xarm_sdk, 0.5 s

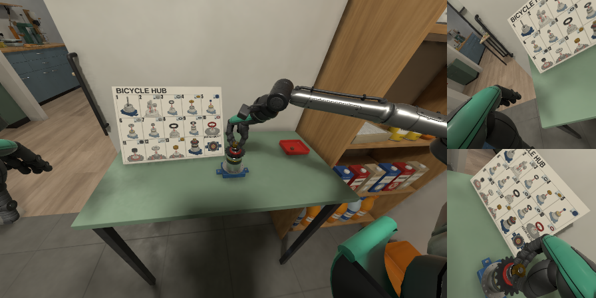R 509 -269 144, 0 0 -100, 96 28 0, 16, tips 16 31 124, 24 61 125, 7 64 126, -10 42 56, -22 42 51. L 451 213 194, 0 0 -100, -100 0 0, 96, tips 15 12 123, 21 -106 124, 4 -106 125, -13 -107 122, -28 -104 102. Base. Camera 144 -37 445, 71 -36 -61, -41 -91 6
right.set_servo_cartesian([509.5, -268.6, 143.6, -179.9, -0.1, 106.2])
right.set_gripper_position(145)
right.move_thumb(15.9, 30.8, 124.4)
right.move_index(24.5, 60.7, 125.3)
right.move_middle(6.6, 63.7, 125.8)
right.move_ring(-9.7, 42.3, 56.1)
right.move_little(-21.8, 41.7, 50.8)
left.set_servo_cartesian([450.9, 213.0, 194.5, 180.0, 0.2, -90.0])
left.set_gripper_position(850)
left.move_thumb(15.1, 12.0, 123.1)
left.move_index(21.1, -105.7, 124.2)
left.move_middle(4.0, -106.2, 125.3)
left.move_ring(-12.5, -106.9, 121.5)
left.move_little(-28.1, -104.4, 102.2)
base.move(0.0, 0.0, 0.0)

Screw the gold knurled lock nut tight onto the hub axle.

right.set_servo_cartesian([510.0, -269.3, 143.4, -179.9, 0.1, 43.5])
right.set_gripper_position(16)
right.move_thumb(17.1, 51.2, 117.3)
right.move_index(22.1, 50.0, 121.5)
right.move_middle(5.2, 50.7, 120.5)
right.move_ring(-10.7, 43.2, 56.1)
right.move_little(-21.4, 41.2, 51.6)
left.set_servo_cartesian([450.8, 212.6, 194.5, 180.0, 0.3, -90.0])
base.move(-0.1, -0.1, 0.0)
